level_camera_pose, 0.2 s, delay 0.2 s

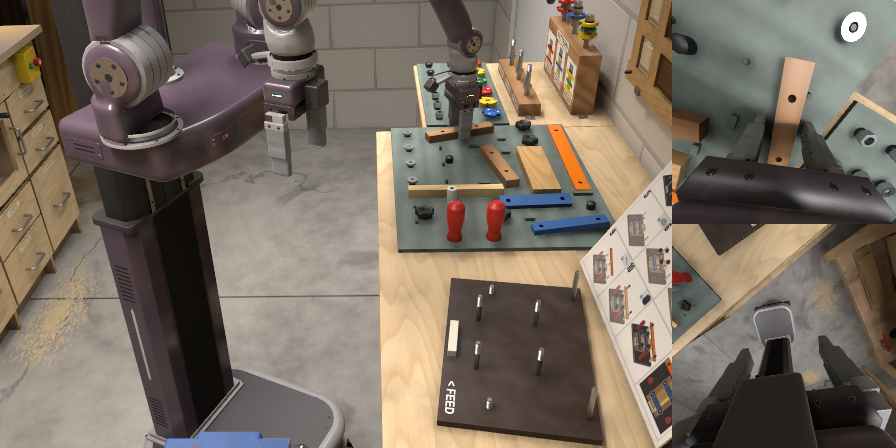R -75 468 930, 0 100 0, -46 0 -89, 94. L 271 743 1561, 0 100 0, -26 0 97, 50. Base. Camera 1630, -2 54 84, 100 4 0
R481617482500600500454500411094 L568686640500600500474500597050 B500500500

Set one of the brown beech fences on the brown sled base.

L568686640500600500474500597010
